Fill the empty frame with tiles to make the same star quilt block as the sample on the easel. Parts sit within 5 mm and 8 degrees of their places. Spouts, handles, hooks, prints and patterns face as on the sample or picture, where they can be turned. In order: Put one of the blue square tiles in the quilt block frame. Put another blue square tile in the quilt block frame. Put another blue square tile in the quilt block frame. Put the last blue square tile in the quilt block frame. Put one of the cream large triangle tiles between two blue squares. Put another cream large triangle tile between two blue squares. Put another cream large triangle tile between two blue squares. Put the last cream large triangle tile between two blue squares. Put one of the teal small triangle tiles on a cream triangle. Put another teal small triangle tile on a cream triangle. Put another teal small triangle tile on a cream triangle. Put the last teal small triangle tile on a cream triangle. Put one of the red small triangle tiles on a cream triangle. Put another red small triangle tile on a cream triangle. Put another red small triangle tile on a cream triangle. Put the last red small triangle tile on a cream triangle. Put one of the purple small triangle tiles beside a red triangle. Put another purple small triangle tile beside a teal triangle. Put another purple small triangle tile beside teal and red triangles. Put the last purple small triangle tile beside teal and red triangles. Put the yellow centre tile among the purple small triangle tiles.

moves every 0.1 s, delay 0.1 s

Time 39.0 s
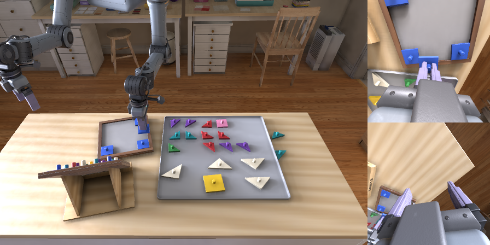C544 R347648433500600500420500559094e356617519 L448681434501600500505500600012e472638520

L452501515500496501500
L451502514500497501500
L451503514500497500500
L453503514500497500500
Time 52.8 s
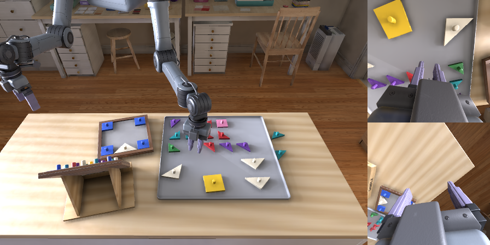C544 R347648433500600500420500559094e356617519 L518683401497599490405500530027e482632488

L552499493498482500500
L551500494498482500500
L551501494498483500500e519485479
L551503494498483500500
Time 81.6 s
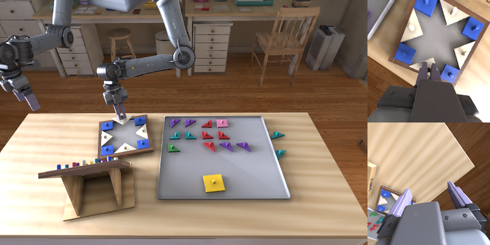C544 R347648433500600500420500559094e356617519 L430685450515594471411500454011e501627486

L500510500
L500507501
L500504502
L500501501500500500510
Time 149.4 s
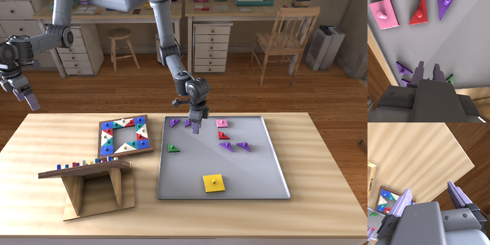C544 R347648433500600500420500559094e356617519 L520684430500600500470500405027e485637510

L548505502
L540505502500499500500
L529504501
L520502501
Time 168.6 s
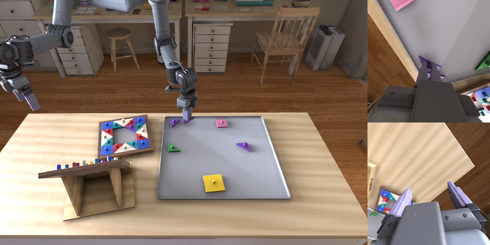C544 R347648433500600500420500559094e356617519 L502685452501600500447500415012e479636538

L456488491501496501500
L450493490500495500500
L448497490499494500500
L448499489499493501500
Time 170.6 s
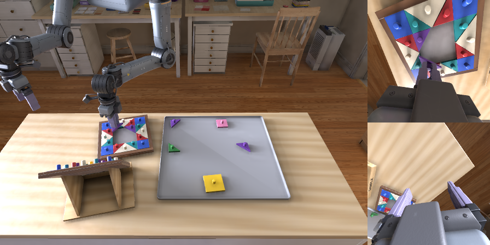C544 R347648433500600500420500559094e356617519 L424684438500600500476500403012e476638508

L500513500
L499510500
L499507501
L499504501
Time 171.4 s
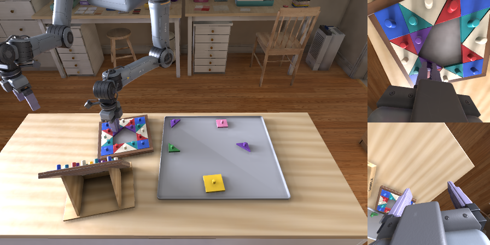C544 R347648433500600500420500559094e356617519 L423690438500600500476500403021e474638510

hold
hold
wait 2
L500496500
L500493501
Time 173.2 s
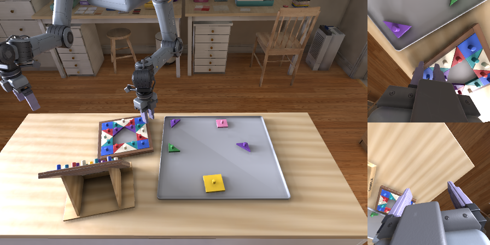C544 R347648433500600500420500559094e356617519 L466684448499600500431500427027e483636537

L545506511500518499500
L539505509500516499500
L529504507500512499500
L518503505500508499500
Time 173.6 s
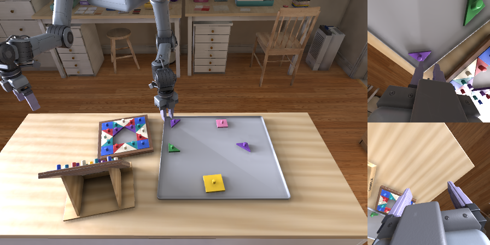C544 R347648433500600500420500559094e356617519 L485686453500600500416500446027e476635542

L509502502500505500500
hold
hold
hold
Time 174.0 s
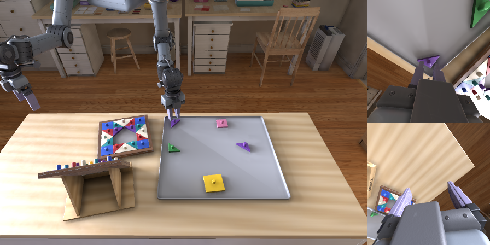C544 R347648433500600500420500559094e356617519 L489687453500600500412500452027e474635542

L500505500
L500510500
L499512500
L499512500500500500473
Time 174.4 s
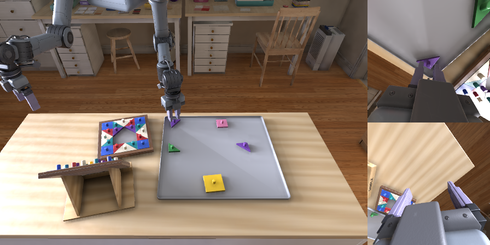C544 R347648433500600500420500559094e356617519 L489690454500600500412500452027e473635542

L500508500
hold
hold
L500500500
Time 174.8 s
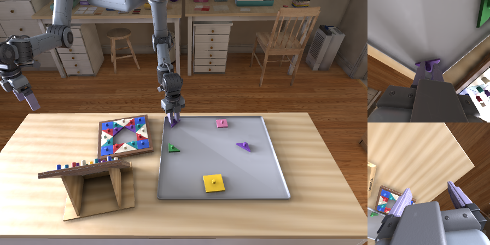C544 R347648433500600500420500559094e356617519 L489693453500600500412500452012e473635542

hold
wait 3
L500494500
L499488500500499500500
L498484499500498500500
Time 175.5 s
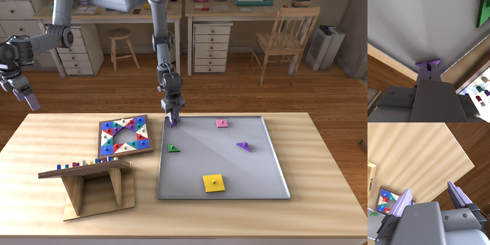C544 R347648433500600500420500559094e356617519 L488690453500600500413500451012e474635542

L495481497500495500500
L492481495500491500500
L489483494500487500500
L485488492500484500500
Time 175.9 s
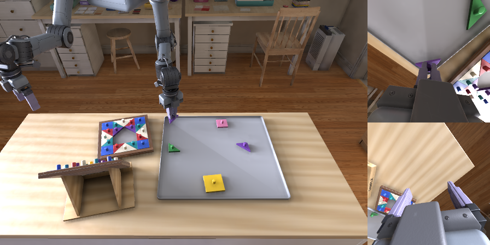C544 R347648433500600500420500559094e356617519 L486683452500600500418500443012e479635541

L481493490500482500500
L477497488500481500500
L474499486500481500500
L472500485500481501500
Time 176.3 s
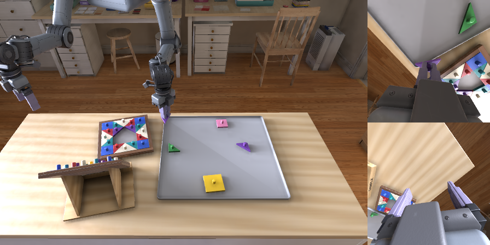C544 R347648433500600500420500559094e356617519 L477680447501600500437500422012e486636535

L471500485500481501500
L471500485500481500500
L472500485500481500500
L472500485500481501500
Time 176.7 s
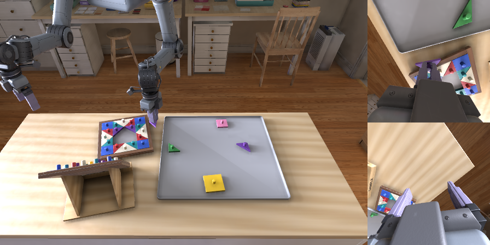C544 R347648433500600500420500559094e356617519 L462680440501600500466500406012e488637524

L471500485500481501500
L471499485499481500500
L472499485499481500500
L472500485500481500500
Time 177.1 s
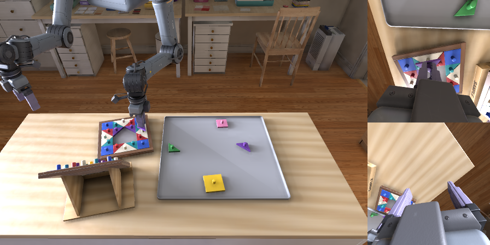C544 R347648433500600500420500559094e356617519 L449680433500600500495500400012e485637513

L471500485500482500500
L472501485500482501500
L474502486500481501500
L476503488500481500500
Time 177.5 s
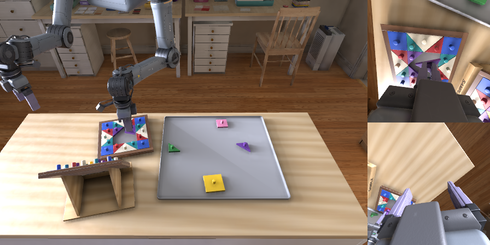C544 R347648433500600500420500559094e356617519 L439681428500600500520500402012e479637502

L479503489500481500500
L483503491500482500500
L487502493499484500500
L491502495499487500500
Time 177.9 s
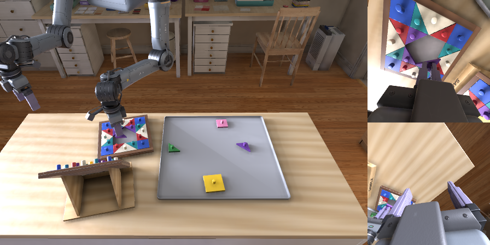C544 R347648433500600500420500559094e356617519 L429682423500600500550500413012e473635496

L494501497500491500500
L496501499
hold
L500500500500500500500
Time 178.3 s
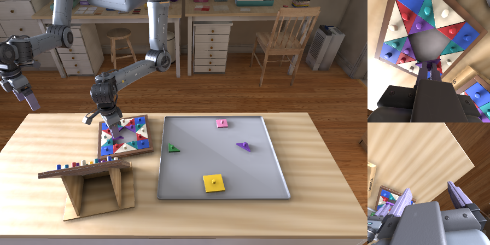C544 R347648433500600500420500559094e356617519 L427682422500600500557500418012e472635495

hold
hold
hold
L500506500
L500512500
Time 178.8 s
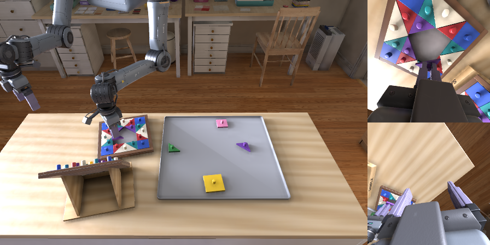C544 R347648433500600500420500559094e356617519 L427683422500600500557500418012e471635495

L500514501
L501513500
L500510499
L499506498
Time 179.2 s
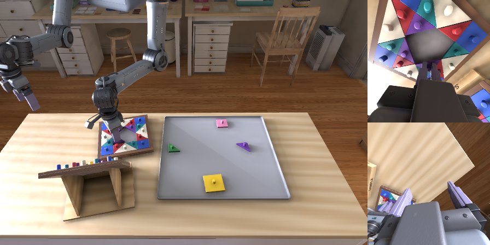C544 R347648433500600500420500559094e356617519 L427689422500600500557500418012e468635497

L499504497
L499502497500500500510
L499501499500500500508
L500500500
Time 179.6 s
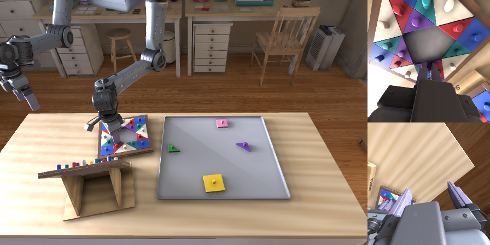C544 R347648433500600500420500559094e356617519 L427690421500600500557500418012e466635497

hold
hold
hold
hold
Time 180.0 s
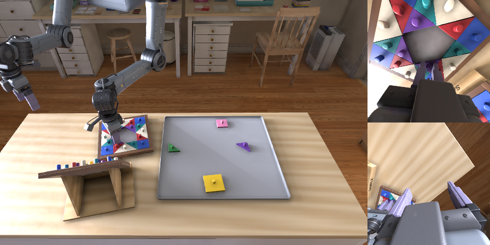C544 R347648433500600500420500559094e356617519 L427690421500600500557500418020e466635497

hold
L500497500
L501493500
L503490500
L507489500500500500507
L516489499
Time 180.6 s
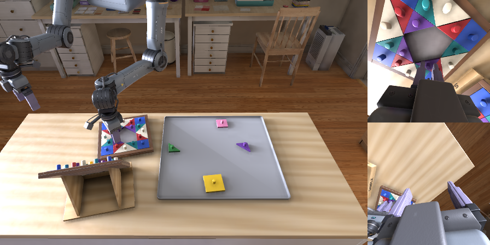C544 R347648433500600500420500559094e356617519 L429686421500600500557500418020e470635496

L526490499500501500500
L537493499500503500500
L546497499500504500500
L551499498500504500500
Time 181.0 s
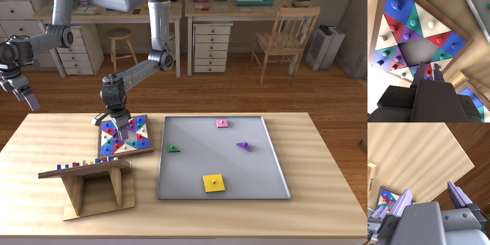C544 R347648433500600500420500559094e356617519 L441683420500600500554500416027e478636499

L553500499500504500500
L553500499500505500500
L553500498500506500500
L553500498500507500500
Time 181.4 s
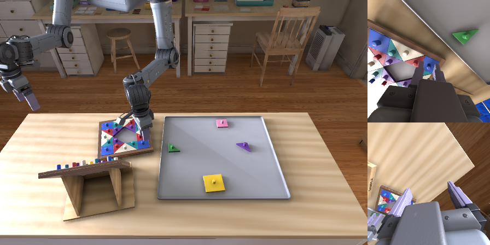C544 R347648433500600500420500559094e356617519 L465683420500600500548500412027e483637504

L553500498500507499500
L553500499500507499500
L553500499500507500500
L553500498500507500500
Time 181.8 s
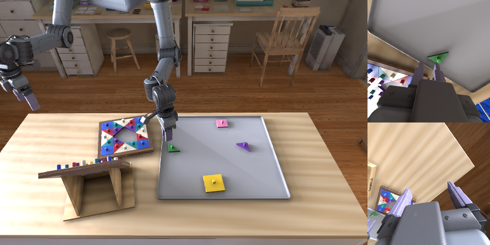C544 R347648433500600500420500559094e356617519 L489683419500600500538500408027e484637505

L553500498500508499500
L553500498500508499500
L553500498500507499500
L553500498500507500500
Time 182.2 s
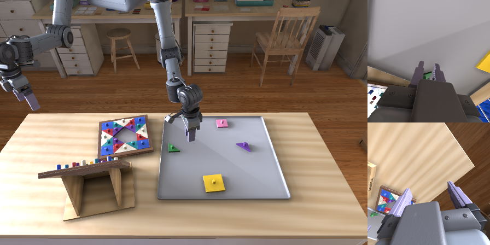C544 R347648433500600500420500559094e356617519 L516683418500600500526500403027e487635501

L554500498500507500500
L553502499500506499500
L553503499500506499500
L553504499500505500500
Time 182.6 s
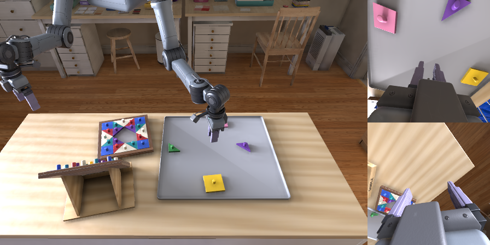C544 R347648433500600500420500559094e356617519 L539684417500600500515500401027e493632492

L552505498500504500500
L547505498500504499500
L540505499500503499500
L530504499
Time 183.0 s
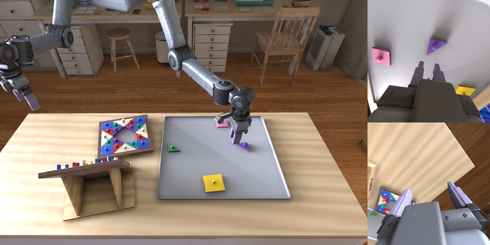C544 R347648433500600500420500559094e356617519 L558686416500600500510500400027e502625484

L520502499499501499500
L509501500
hold
L500500500
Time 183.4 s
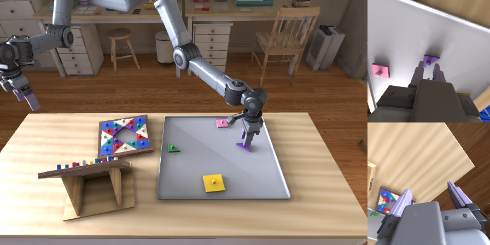C544 R347648433500600500420500559094e356617519 L566687416500600500509500400027e505623482

hold
L501501500
L500505500
L500510500
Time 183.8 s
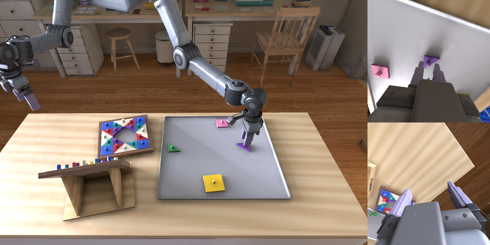C544 R347648433500600500420500559094e356617519 L566689416500600500509500400027e505623481

L500512500
L500511500500500500473
L500508500
hold
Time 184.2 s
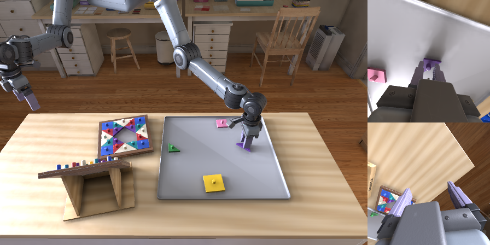C544 R347648433500600500420500559094e356617519 L566693416500600500509500400027e505623480

L500501500
hold
hold
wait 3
L500495500
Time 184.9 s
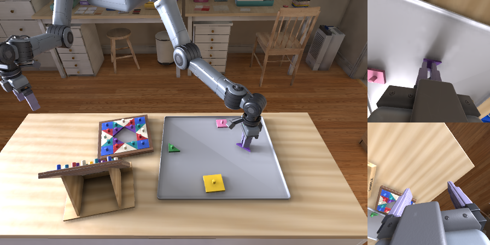C544 R347648433500600500420500559094e356617519 L566693416500600500509500400012e505623480

L498488500
L493483500500502500500
L487481501500504500500
L478481502501507500500
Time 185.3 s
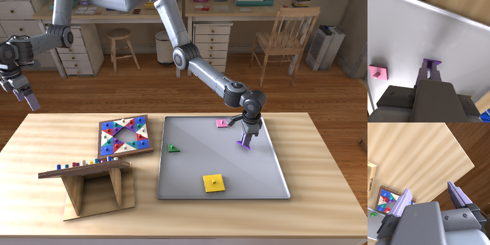C544 R347648433500600500420500559094e356617519 L564687416501600499507499400012e503625483

L469483502501510501500
L460488503500513501500
L453494503500516500500
L450499504500517500500
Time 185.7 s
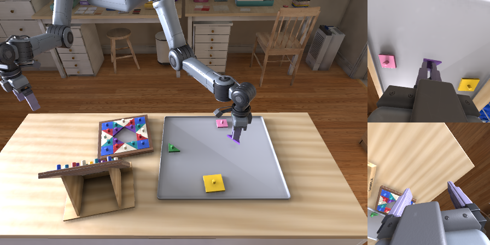C544 R347648433500600500420500559094e356617519 L549680417500600500489500401012e495631492

L450500504500517501500
L450500503501516501500
L450500503501516500500
L450500503500517500500
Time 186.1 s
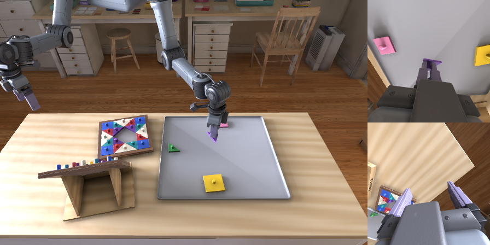C544 R347648433500600500420500559094e356617519 L523680419501600500461500408012e487635501

L450501504500517501500
L450500504500516501500e481505515
L451500503500516500500
L451500503500517500500
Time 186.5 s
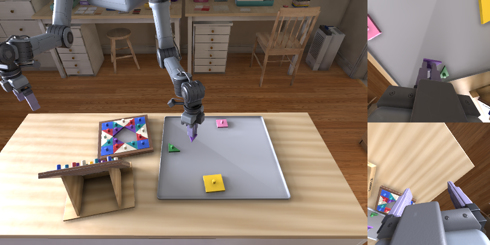C544 R347648433500600500420500559094e356617519 L501680421501600500439500421012e480638508

L450500503500517501500
L450501503500516501500
L450501503500516501500
L450501503500517500500
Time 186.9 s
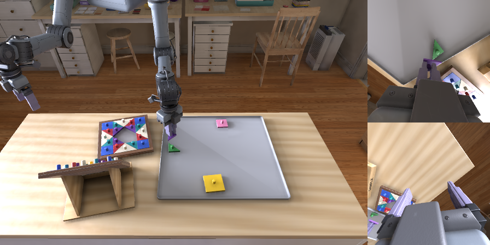C544 R347648433500600500420500559094e356617519 L481680422500600500423500437012e476638512

L450502504500517500500
L451503504500516501500
L452503503500516501500
L456503503500516500500
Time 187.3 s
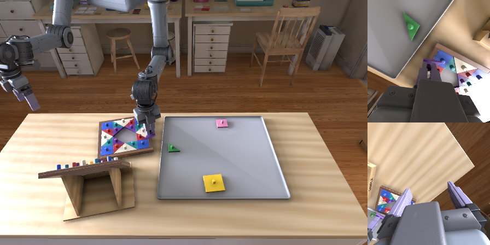C544 R347648433500600500420500559094e356617519 L456681424500600500408500462012e473638513

L464503502500513500500
L474502502500510501500
L482501501500507501500
L491500501
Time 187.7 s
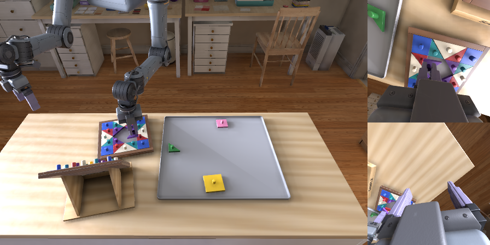C544 R347648433500600500420500559094e356617519 L445682425500600500403500476012e471638511

L498500500500501500500
hold
hold
L500506500
